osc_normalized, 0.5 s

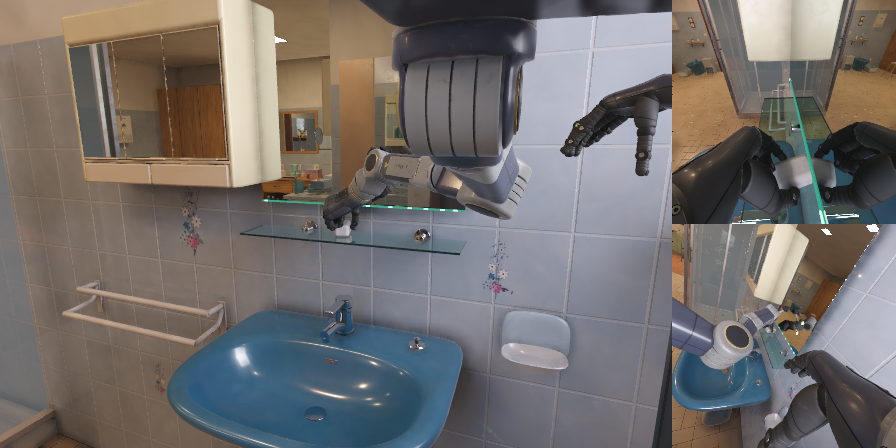R 431 36 1307, -6 32 -95, 58 79 23, 96, tips 15 -12 123, 21 106 124, 4 106 125, -13 107 122, -28 104 102. L 643 574 1116, 56 15 -82, 25 -97 0, 24, tips 15 -19 125, 15 -73 125, 6 -44 74, -10 -40 66, -21 -39 59. Camera -351 149 1352, 89 40 -21, 40 -92 -2

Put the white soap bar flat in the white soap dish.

[0.000, 0.000, 0.000, 0.000, 0.000, 0.000, -1.00, 0.000, 0.000, 0.000, 0.000, 0.000, 0.000, 0.000, 0.000, 0.000, 0.000, 0.000, 0.000, 0.000, 0.000, 0.000, -0.044, -0.026, 0.065, 0.000, 0.000, 0.000, 0.88, 0.014, -0.134, -0.032, 0.015, 0.116, -0.032, 0.001, -0.003, -0.035, 0.001, 0.002, -0.034, 0.004, 0.000, -0.021]
